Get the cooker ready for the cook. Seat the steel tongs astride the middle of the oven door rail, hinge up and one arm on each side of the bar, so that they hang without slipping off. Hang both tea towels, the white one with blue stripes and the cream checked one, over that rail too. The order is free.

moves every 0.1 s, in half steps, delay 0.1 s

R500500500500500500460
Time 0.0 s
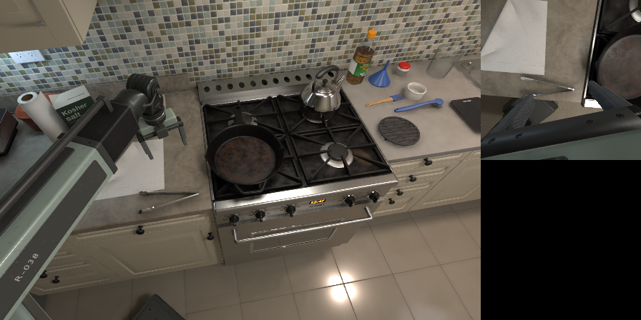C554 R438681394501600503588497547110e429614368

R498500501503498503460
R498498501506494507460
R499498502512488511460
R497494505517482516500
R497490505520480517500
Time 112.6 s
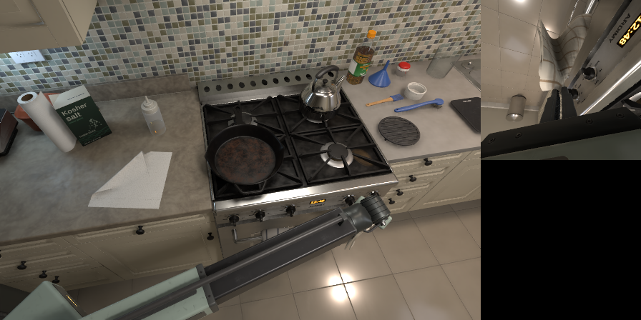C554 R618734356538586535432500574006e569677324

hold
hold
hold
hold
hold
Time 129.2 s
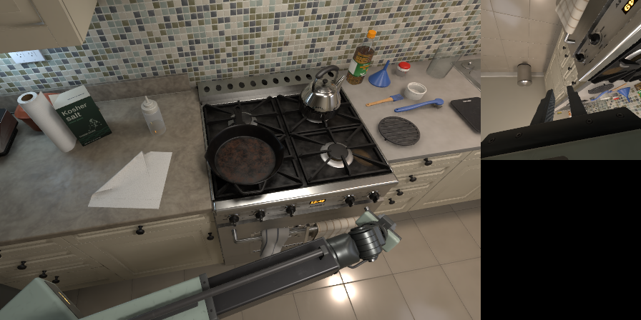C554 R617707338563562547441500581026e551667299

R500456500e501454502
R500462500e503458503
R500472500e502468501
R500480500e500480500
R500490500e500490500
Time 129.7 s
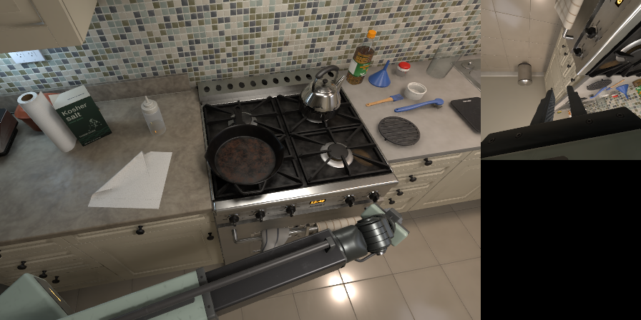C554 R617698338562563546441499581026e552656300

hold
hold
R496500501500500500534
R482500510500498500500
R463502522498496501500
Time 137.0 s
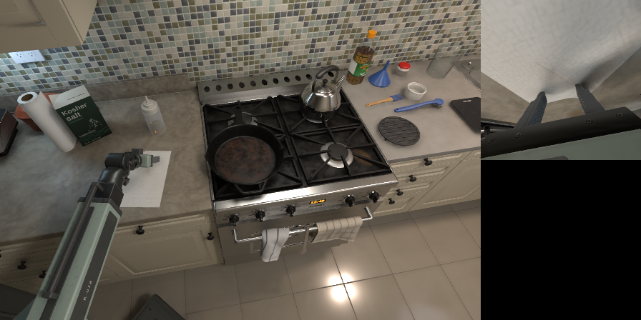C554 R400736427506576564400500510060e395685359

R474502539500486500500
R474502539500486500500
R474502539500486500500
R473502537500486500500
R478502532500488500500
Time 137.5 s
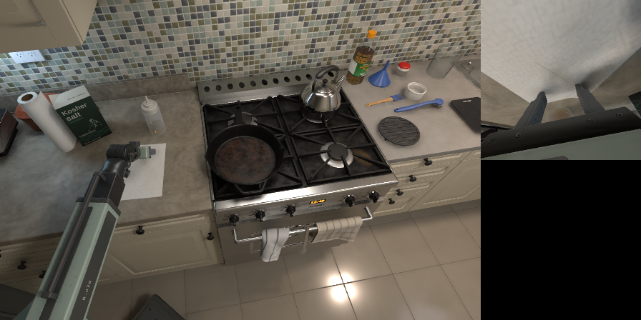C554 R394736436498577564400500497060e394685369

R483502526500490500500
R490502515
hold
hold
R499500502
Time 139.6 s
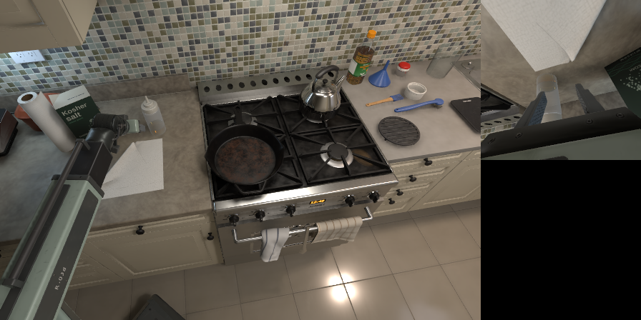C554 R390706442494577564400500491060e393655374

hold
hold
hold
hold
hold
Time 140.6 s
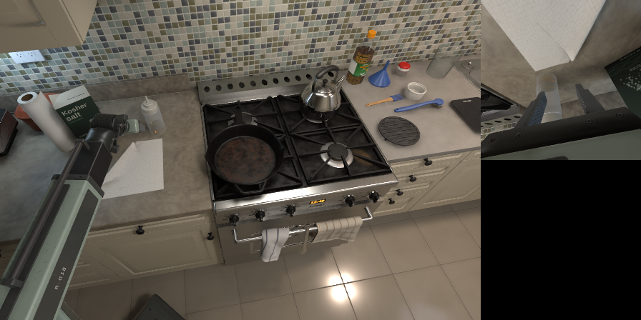C554 R390706442494576564400500491060e393655374

done
